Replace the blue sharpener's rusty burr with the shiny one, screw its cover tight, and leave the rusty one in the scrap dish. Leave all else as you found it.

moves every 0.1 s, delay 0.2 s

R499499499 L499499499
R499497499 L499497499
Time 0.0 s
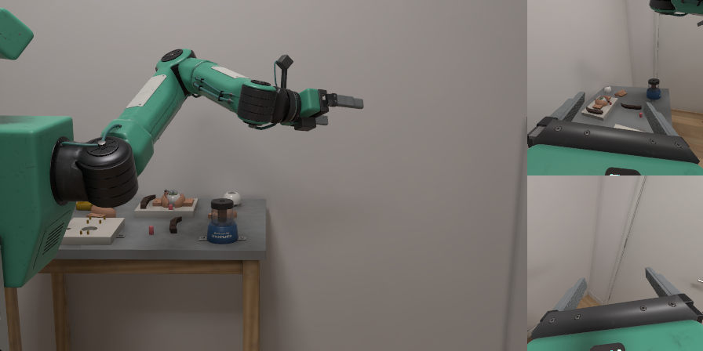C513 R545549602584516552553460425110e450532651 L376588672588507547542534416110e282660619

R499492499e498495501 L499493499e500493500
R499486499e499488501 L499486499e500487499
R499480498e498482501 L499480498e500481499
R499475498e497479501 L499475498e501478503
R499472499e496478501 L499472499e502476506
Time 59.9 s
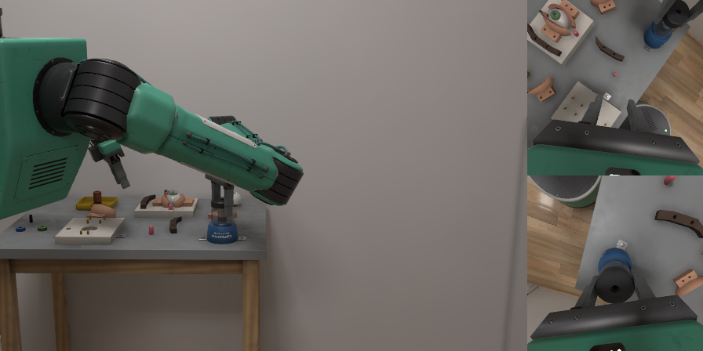C513 R476624664501600500469500595058e505581577 L410605664531594515545500411046e302568669

R500500499500558501500
R500500499500553501500
R500500499499534501500 L500499499
hold
R500500499500503501500
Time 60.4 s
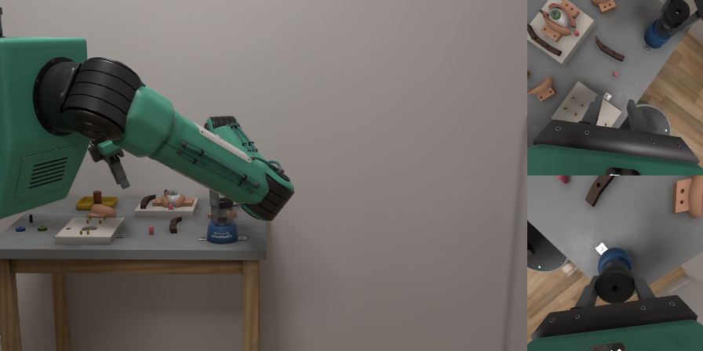C513 R476624664501600500561499579058e500588577 L410605664531594515545500411046e302568669

hold
hold
R500500499500500501512
hold
hold
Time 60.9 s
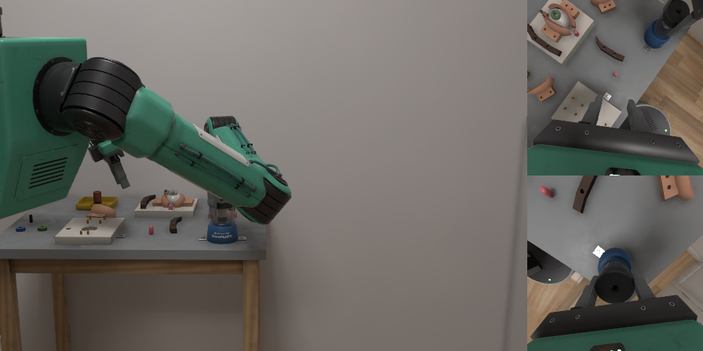C513 R475624664501600500565499576058e500588577 L410605664531594515545500411046e302568669

hold
R499498499500496500500
R499499499500477500500e505491503
R499499499500456500500
R500499499501446500500
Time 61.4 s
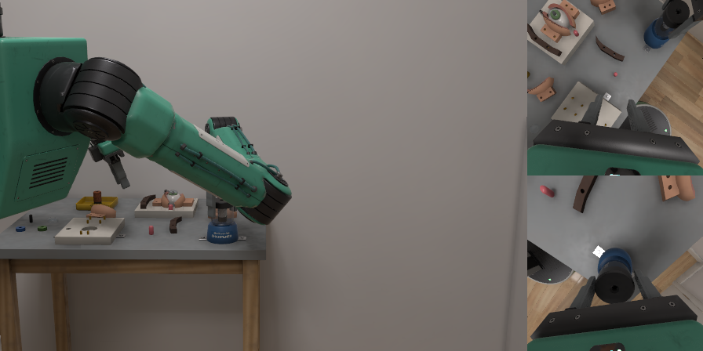C513 R475624664500600500561500580070e501587577 L410605664531594515545500411046e302568669

R499499499501444501500
R500499499500443501500e509484503
R500499499500443500500
R499498500501444500500
R499499499501444500500
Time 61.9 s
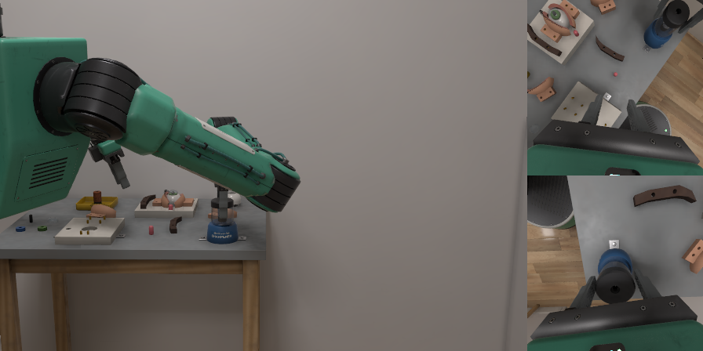C513 R476625664500600500466500594070e506579578 L410605664531594515545500411046e302568669

R500499499501443500500
R500499499501443500500e505487503
R499499499501444500500
R499499499500444500500
R499499499500443500500
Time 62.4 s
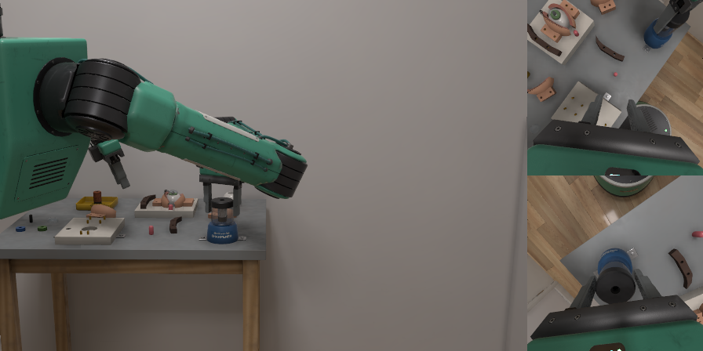C513 R476624664500600500404500528070e509575578 L410605664531594515545500411046e302568669

R500499499500443500500
R500499499501444500500e503488504
R500499499501444501500
R500499499501443501500
R499499499500443500500
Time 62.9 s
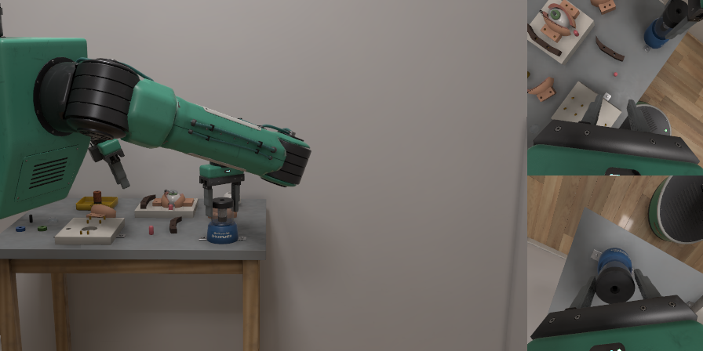C513 R476625664500600500435500424070e512568579 L410605664531594515545500411046e302568669

R499499499501444500500
R499498499501448500500e501491504
R500499499500467500500
R500499499500487500500
hold
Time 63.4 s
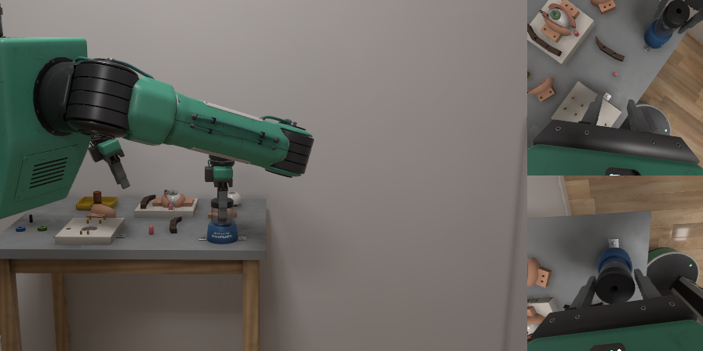C513 R475624664500600500527500404070e513564580 L410605664531594515545500411046e302568669

R499499499500500500460
R499499499500501500460
R500499499500501500460
R500499499501500500490
R500499499500504500490
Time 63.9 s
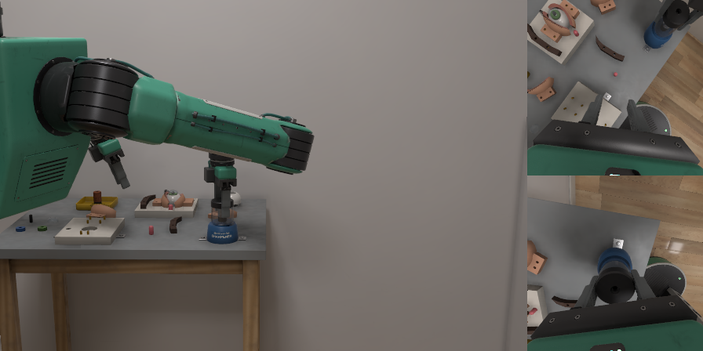C513 R476625664500600500532500405058e513564580 L410605664531594515545500411046e302568669

R500499499500523500490
R500499499500544500500
R500499499500555499500
R500499499499557499500e496507501
R500499499499557500500
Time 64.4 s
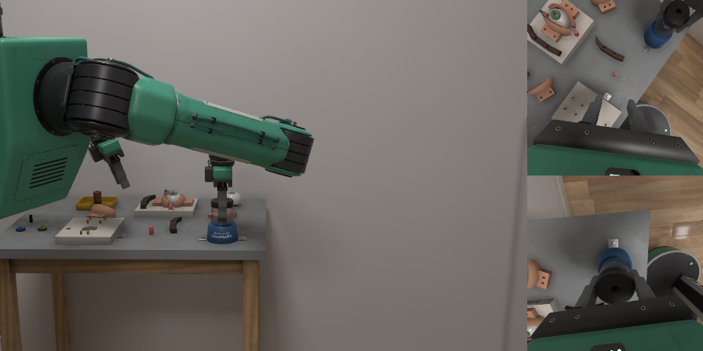C513 R476625664500600500489500401058e512567579 L410605664531594515545500411046e302568669

R500499499499556500500
R500499499499556500500
R500499498498557500500e495508502
R500499498498557500500
R499499498498557501500
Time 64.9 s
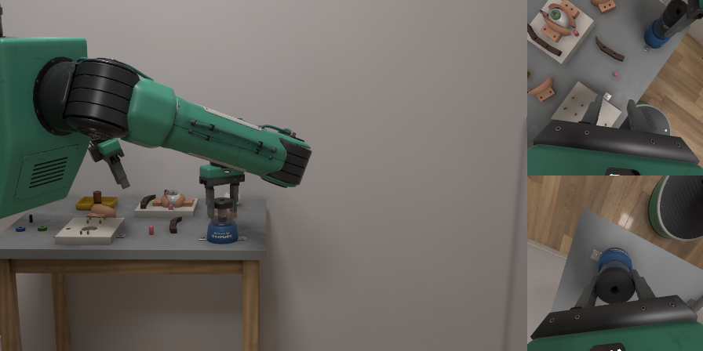C513 R476625665500600501409501459058e510571578 L410605664531594515545500411046e302568669

R499499499499557501500
R499499499499556501500
R499499499499556501500e494510501
R499499499499557501500
R499499499499557501500
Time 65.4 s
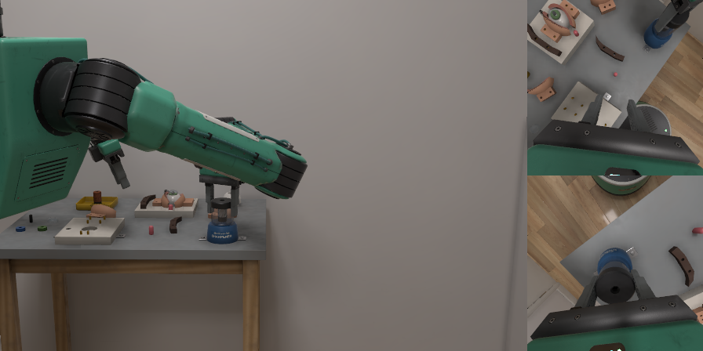C513 R476625664501600501413500550058e508576578 L410605664531594515545500411046e302568669

R499499499499557501500
R500499499499556501500e491511501
R500499499499556501500
R500499499499557500500
R500499499499553500500
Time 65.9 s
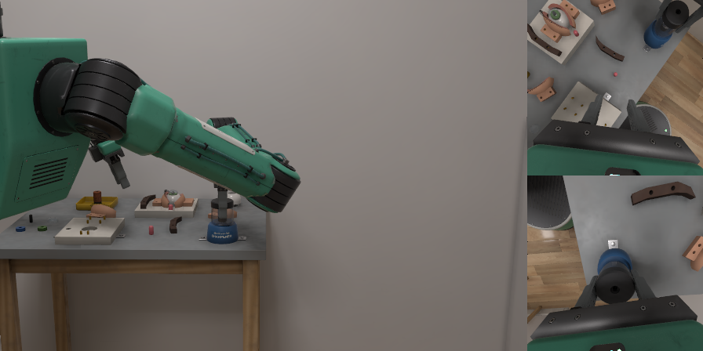C513 R476625664500600501510499599058e504584577 L410605664531594515545500411046e302567669

R500499499499534501500
hold
hold
hold
R500498499499500501512
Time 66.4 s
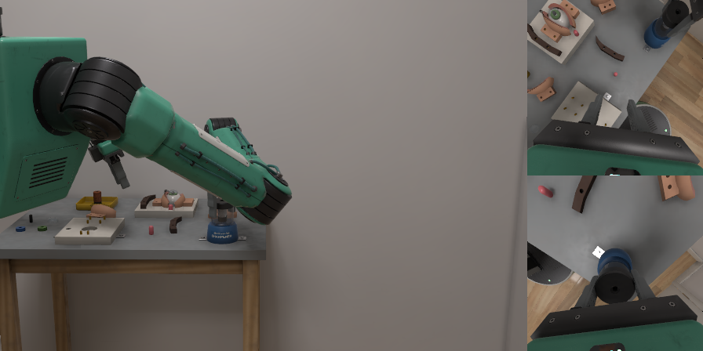C513 R475625664501600501566499575058e500588576 L410605664531594515545500411046e302567669

hold
hold
hold
R499499499500487500500e504493503
R499499499500465500500
